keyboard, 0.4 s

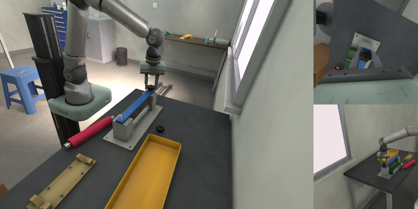R 5 343 703, 0 100 0, 100 0 7, 35. Camera 1270, 5 53 85, 100 -10 0

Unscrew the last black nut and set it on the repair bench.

> q47 x10
